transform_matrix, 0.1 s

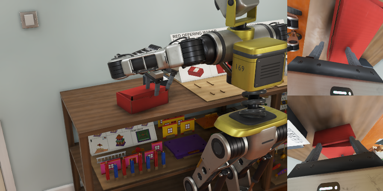R 511 89 86, -5 46 -88, -99 -11 0, 90. L 446 183 95, 16 1 -99, 98 10 16, 70. Base. Camera -945 897 718, 83 -40 -38, -45 -89 -4
right matrix: 0.095 -0.994 -0.052 0.511 -0.879 -0.108 0.464 0.089 -0.467 0.002 -0.884 0.086; gripper: 0.090
left matrix: -0.105 0.981 0.164 0.446 0.994 0.105 0.011 0.183 -0.007 0.164 -0.986 0.095; gripper: 0.070
base: 0.000 0.000 0.000

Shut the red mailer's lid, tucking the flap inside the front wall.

right matrix: 0.093 -0.994 -0.048 0.513 -0.881 -0.105 0.462 0.078 -0.464 -0.001 -0.886 0.096
left matrix: -0.107 0.991 0.074 0.446 0.994 0.107 0.008 0.183 0.000 0.074 -0.997 0.085
